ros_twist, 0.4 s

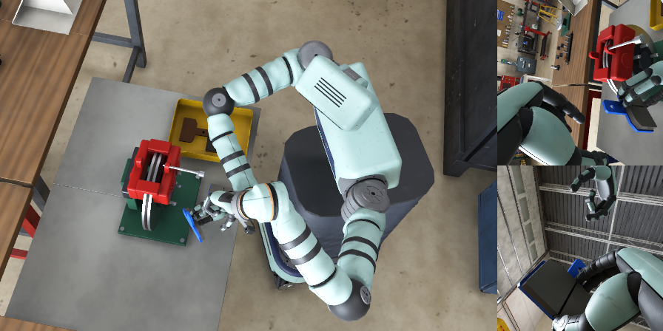R 545 163 302, 95 30 -4, 5 -4 100, 40, tips 13 13 104, 17 66 105, 3 66 105. L 512 222 446, 32 23 -92, -56 83 1, 26, tips 13 -13 105, 13 -65 105, 5 -37 63. Base. Camera 622 639 1628, -17 -41 -90, -97 24 7

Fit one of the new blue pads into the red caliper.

right_twist: {linear: {x: -0.018, y: 0.071, z: -0.119}, angular: {x: -0.06, y: -0.19, z: 0.11}}
right_gripper: {position: 0.025}
right_thumb: {thumb_x: 0.000, thumb_y: 0.000, thumb_z: 0.000}
right_index: {index_x: 0.000, index_y: 0.000, index_z: 0.000}
right_middle: {middle_x: 0.000, middle_y: 0.000, middle_z: 0.000}
left_twist: {linear: {x: 0.065, y: -0.035, z: -0.187}, angular: {x: 0.11, y: -0.21, z: -0.48}}
left_gripper: {position: 0.026}
left_thumb: {thumb_x: 0.000, thumb_y: 0.000, thumb_z: 0.000}
left_index: {index_x: 0.000, index_y: 0.000, index_z: 0.000}
left_middle: {middle_x: 0.000, middle_y: 0.000, middle_z: 0.000}
cmd_vel: {linear: {x: 0.000, y: 0.000}, angular: {z: 0.000}}
